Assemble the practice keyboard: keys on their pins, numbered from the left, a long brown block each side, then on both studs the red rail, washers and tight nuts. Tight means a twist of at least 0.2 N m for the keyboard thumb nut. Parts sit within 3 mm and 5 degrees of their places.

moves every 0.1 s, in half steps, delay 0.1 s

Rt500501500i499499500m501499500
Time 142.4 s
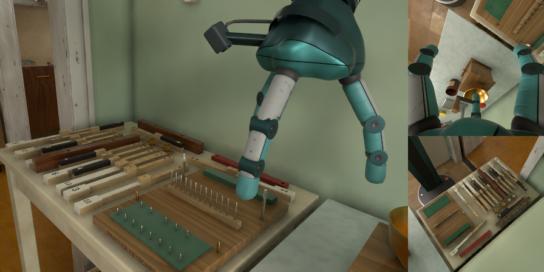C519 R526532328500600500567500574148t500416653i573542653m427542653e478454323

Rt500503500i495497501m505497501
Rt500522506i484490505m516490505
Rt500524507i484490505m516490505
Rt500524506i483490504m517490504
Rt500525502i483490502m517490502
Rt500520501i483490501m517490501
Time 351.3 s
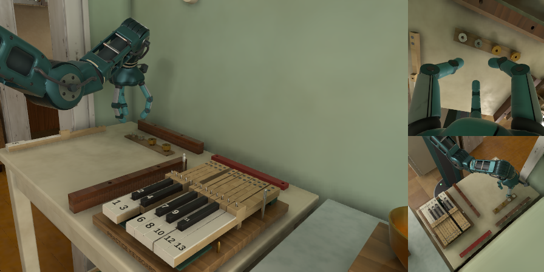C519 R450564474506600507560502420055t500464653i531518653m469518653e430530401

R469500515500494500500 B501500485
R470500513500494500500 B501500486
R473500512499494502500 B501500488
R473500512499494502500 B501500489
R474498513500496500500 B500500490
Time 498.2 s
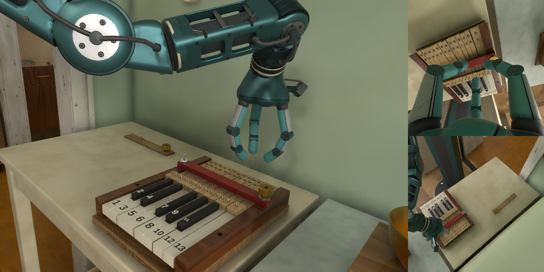C519 R528554389498600493504493400037t500474653i523514652m477513652e467503356

R478506552503414495500
R478506552502414492500
R476506551501412489500
R476508551501414487500
R476508551500414484500
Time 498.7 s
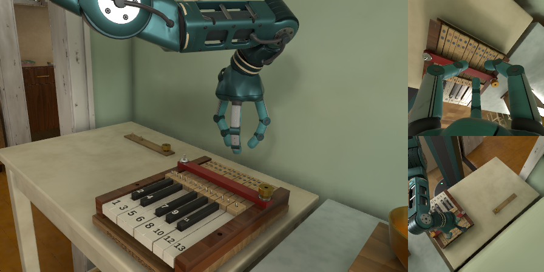C519 R522556405511599499581491442037t500474653i523514652m477513652e469491369

R477506549497414485500
R477506546497416485500
R478506545497416485500
R477506542494414485500
R477502542492414486500
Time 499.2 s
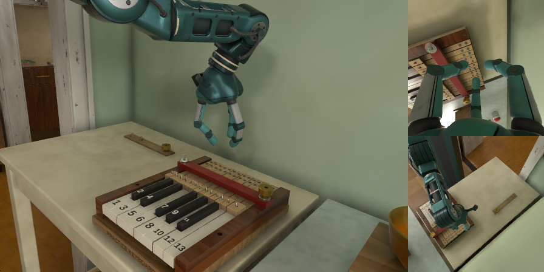C519 R516558418522597511596476518037t500474653i523514652m477513652e465488380

R476502539491414488500
R474500538490414490500
R471500536488414493500
R469502535487416495500
R471500536487414495500
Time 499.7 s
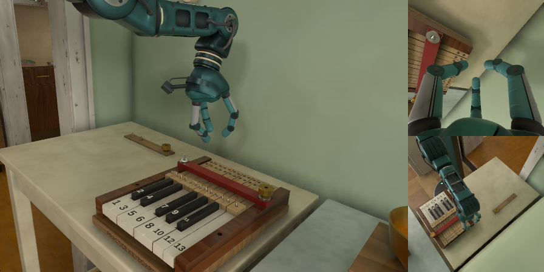C519 R508558428518596519549474583037t500474653i523514652m477513652e457487389

R470502534486414497500
R469502535486414497500
R469502535487414499500
R468502537487416499500
R468504537487416499500
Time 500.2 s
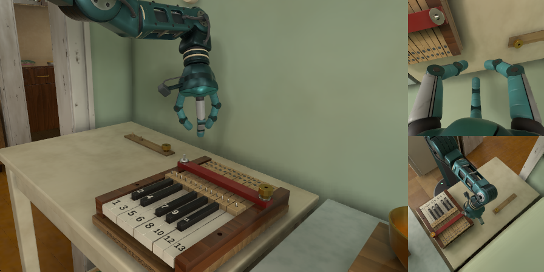C519 R500558438505599516472486595037t500474653i523514652m477513652e449490396

R468506537488414500500
R470504538488414500500
R468506537490414501500
R469508540492414502500
R469510540492414502500
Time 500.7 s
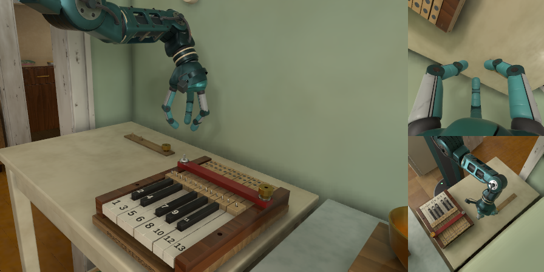C519 R491560448495600505411493546037t500474653i523514652m477513652e441495399

R469512540495414502500
R470516538497414501500
R468520537501414498500
R471522536504416497500
R475530529506422497500
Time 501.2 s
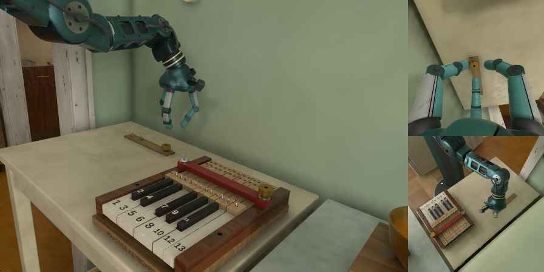C519 R483564458494600497404494474037t500474653i523514652m477513652e436500398

R480536523507434495500
R486542513507452495500
R493540505506468497500
R499526502503484499500
R500510500
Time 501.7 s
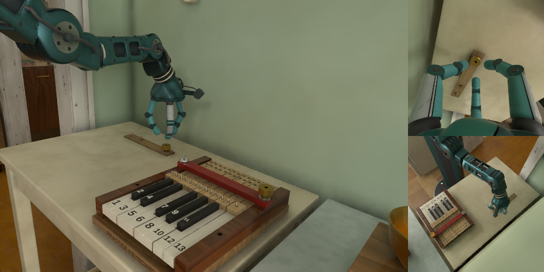C519 R478574463500600500432500426037t500474653i523514652m477513652e434507394

hold
hold
hold
R500518500
R501534498
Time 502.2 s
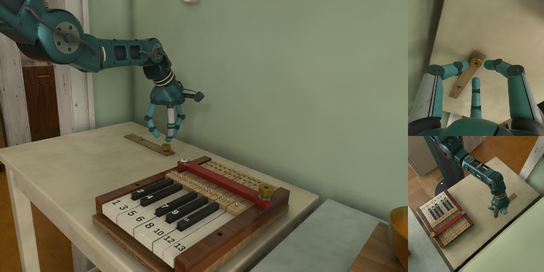C519 R478575463500600500433500426037t500474653i523514652m477513652e434507394

R501534498
R500528500501500498500
R500520500
R498514499
hold
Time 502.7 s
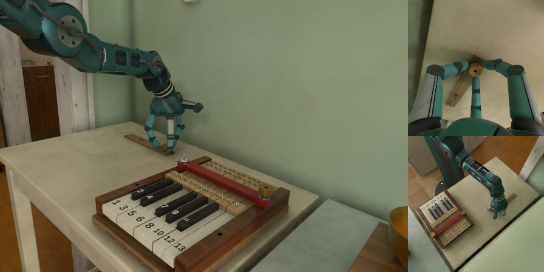C519 R478583463500600500433500426037t500474653i523514652m477513652e435504396

hold
hold
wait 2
R500500500t500503500i498499500m502499500
Rt500505500i496498500m504498500
Rt500505500
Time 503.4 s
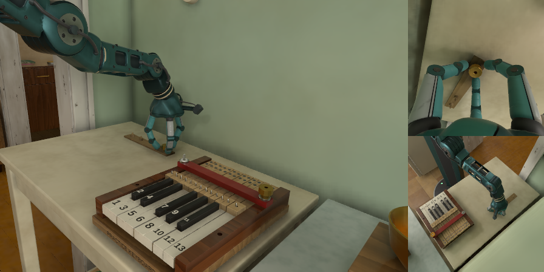C519 R478583463500600500433500426033t500476653i522513652m478513652e435504396

Rt500505500i496498500m504498500
Rt500505500i496498500m504498500
Rt500505500i496498500m504498500
R500500500t500506500i496498500m504498500
Rt500502500i499500500m501499500
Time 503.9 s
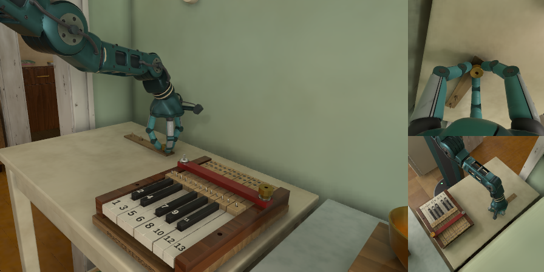C519 R478583463500600500433500426023t500482653i518510653m482510653e435504396

Rt500506497i493496497m507496497
Rt500510494i487493493m514492493
Rt500514492i483490490m517490490
Rt500513493i484491491
Rt500512494
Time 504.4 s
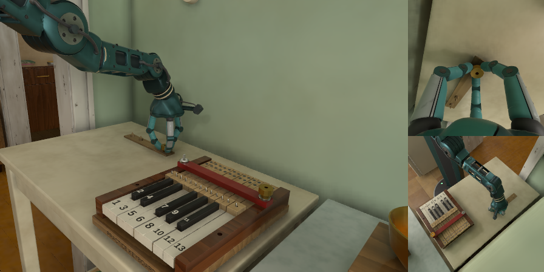C519 R478583463500600500433500426020t500484652i517510652m483510652e435504396

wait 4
R499498502
hold
hold
hold
R500496500
R500484500e501488498
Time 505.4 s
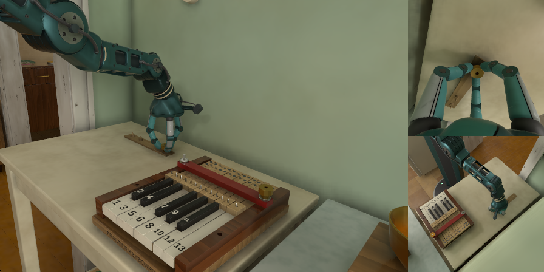C519 R478583463500600500433500426020t500484652i517510652m483510652e435503396

R500466500e499472497
R500450500e498466495
R499448497e497468494
R501454498e499464497
R501462498e500460500
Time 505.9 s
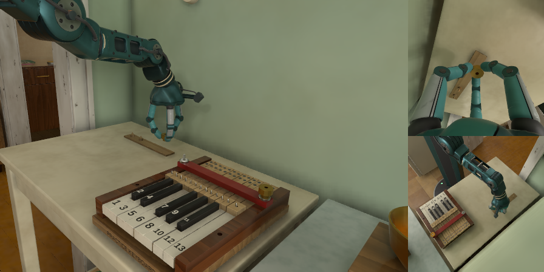C519 R478574464500600500433500426020t500484652i517510652m483510652e434497395

R500462500e500460500
R500462500e500462500
R500468500e503456504
Re503460506
hold
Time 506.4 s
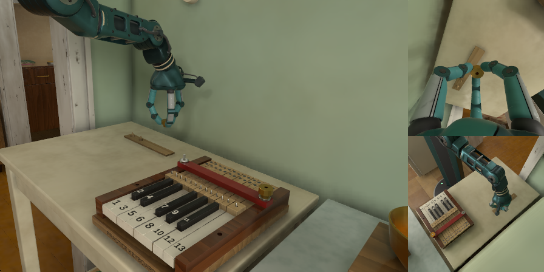C519 R478563463500600500433500426020t500484652i517510652m483510652e435484396

R500500500
hold
hold
R502480492499502502500
R506464481499506502500
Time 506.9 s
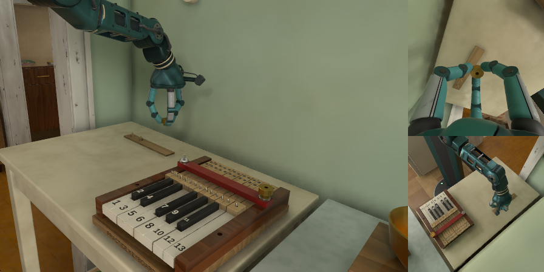C519 R478563463500600500433500426020t500484652i517510652m483510652e435486395

R518462451496514503500
R528470417495520504500t500511495i484492492m517492491
R536482394495524504500i484492492m517492491
R538490382496526503500i484492491m517492490
R539496380499526502500i484492492m517492491
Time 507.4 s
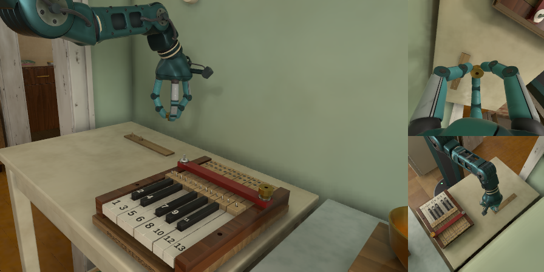C519 R484555447498600498423497436020t500483652i517510652m483510652e433498383

R535500382500524500500i484492492m517492491
R531506394501522498500i484492492m517492491
R528514408501518498500i484492492m517492491
R520528435501514498500i484492491m517492491
R511538460501508498500i484492491m517492491
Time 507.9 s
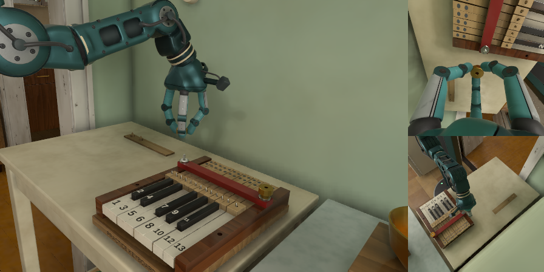C519 R494557416498600500411498455020t500483652i517510652m483510652e431510363

R505528482501504498500i484492491m517492491
Ri484492492m517492491
R500500500i484492492m517492491
Ri484492492m517492491
Ri484492492m517492491
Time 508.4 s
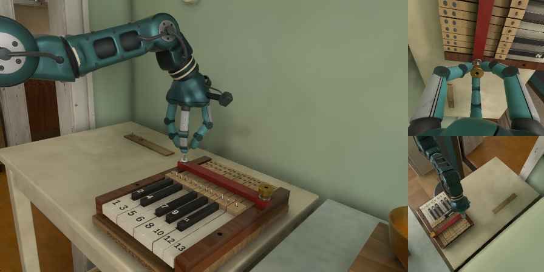C519 R495562412499600501409499458020t500483652i517510652m483510652e430511361

Ri484492491m517492491
Ri484492491m517492491
Ri484492491m517492491
Ri484492492m517492491
R500504500i484493492m517492491
R500508500i484493492m517492491
R501510498i484493492m517492491
R501508498i484493492m517492491
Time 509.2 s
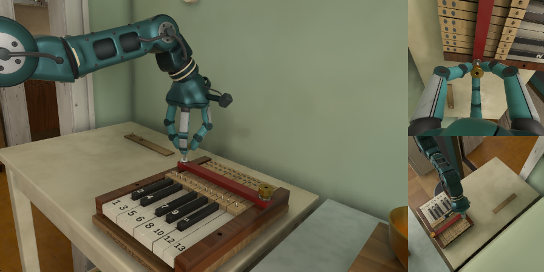C519 R495563412499600501409499458020t500483652i517510652m483510652e430511361

R500510500i484493492m517492491
R498512499i484493492m517492491
R498514499i484493492m517492491
R500512500i484493492m517492491
R500508500500502500500i483493491m517492491
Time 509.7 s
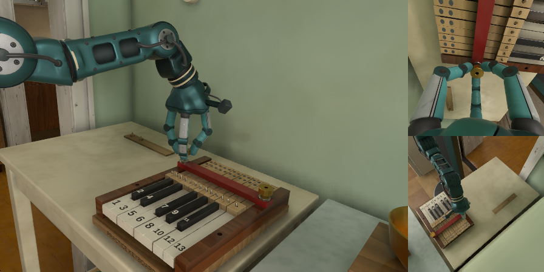C519 R495566412499600501409499458020t500483652i517510652m484510652e429512361

R500504500500506500500i484493492m517492491
R500504500500520500500i484493492m517492491
R500504500499536502500i484493492m517492491
R500504500499550502500i484493492m517492491
R500504500500562500500i484493492m517492491
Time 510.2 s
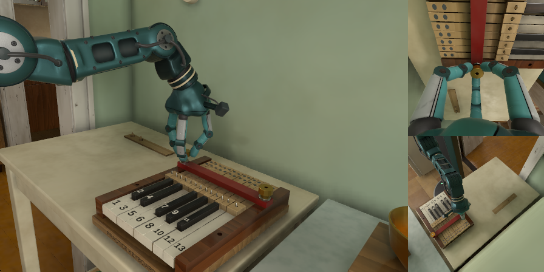C519 R495566412499600501403499476020t500483652i516509652m483510652e430511363

R500504500499580502500i484493492m517492491
R500504500500598504500i484493492m517492491
R500504500501606510500i484493492m517492491
R500504500504606514500i484493492m517492491
R498502499507608513500i484493492m517492491
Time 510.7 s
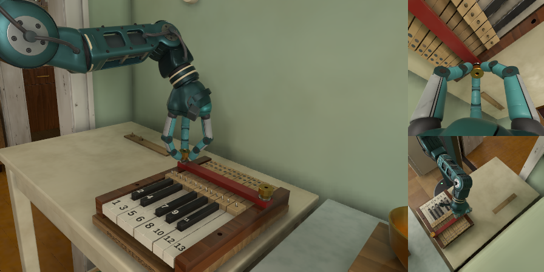C519 R495566412496600504412495547020t500483652i517510652m484510652e435505371

R497502501507608508500i483493491m517492490
R496502503504606505500i483493491m518492490
R498502503501606503500i483493491m517492490
R498502503499608502500i483493491m517493490
R500502504499608502500i483493492m517493491
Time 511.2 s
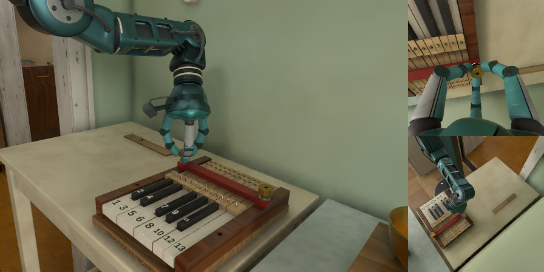C519 R494566411500599512502488599020t500483652i517510652m484509652e448491379

R502502505502608501500i483493491m517493491
R502502505502608501500i483493491m517493491
R502502505502608501500i483493491m517493491
R504502505502608501500i483493491m517493491
R504502505503608499500i483493491m517493491
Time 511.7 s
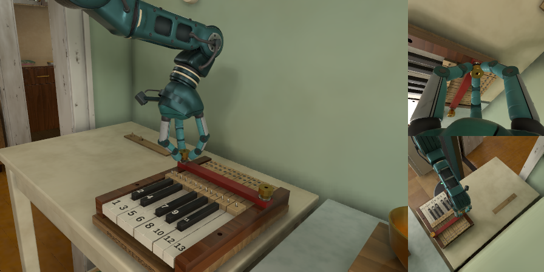C519 R493566411510599507579488560020t500483652i516509652m483510652e454485379

R505502503501608498500i483493491m517493491
R505502503503606499500i484493492m518493491
R506502501503608499500i483493492m518493491
R507502499501608498500i483493492m518493491
R507502499501608498500i483493492m518493491
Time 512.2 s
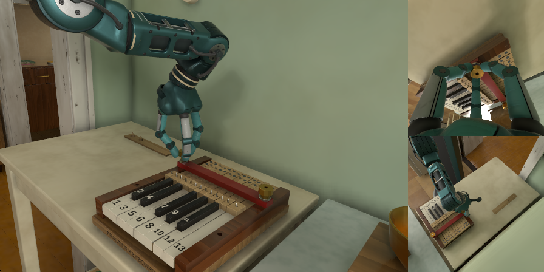C519 R493566412511599494589488456020t500483652i516509652m483510652e449496370

R506502497501608498500i483493491m518493490
R506502497501608498500i484493491m518492490
R505502496501606498500i483493491m518492490
R506502494501608498500i484493491m518492490
R504502493500608500500i484493491m518492490
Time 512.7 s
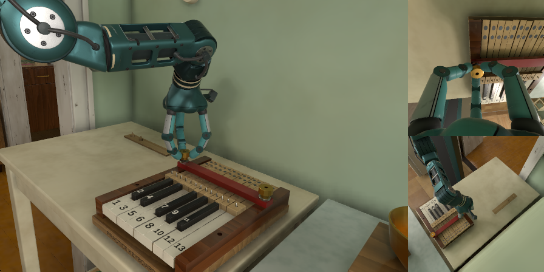C519 R494566413503599488521488403020t500483652i516509652m483510652e442504365

R501502494498604499500i484493492m518492491
R501502494499588497500i484493491m518492490
R500502496499568497500i484493491m518492490
R499502497498540499500i484493491m518492490
Ri484494491m518492490
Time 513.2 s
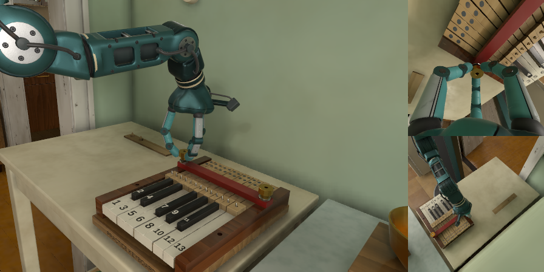C519 R495566412493599491440488421020t500483652i516509652m483510652e436508363

Ri484494491m518492490
Ri483493491m518492490
Rt500508497i487495494m514494493
R497502496t500503499i496498498m505498498
R497502496500498500500t500499500i501500500m499500500
R497502496499492502500t500499500m499501500
